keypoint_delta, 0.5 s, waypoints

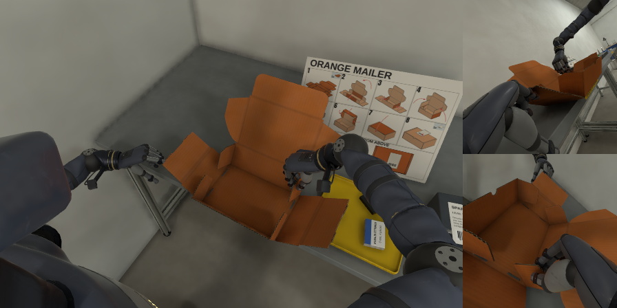R 126 736 474, -1 100 -1, -85 0 52, 0, tips 15 36 125, 21 52 126, 4 51 125, -13 51 122, -28 53 109. L -270 772 568, 75 66 -8, -67 74 -12, 63, tips 15 8 124, 15 -97 126, 6 -44 75, -10 -40 66, -21 -39 60. Base. Camera 1675, -6 78 63, 100 7 0

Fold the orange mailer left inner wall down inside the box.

R471518455521493555528493548t504535483i498478490m501490495r502492497l500496500 L528475489497503500503497501t500500500i500496499m500500500r500500500l500500500 B500500500
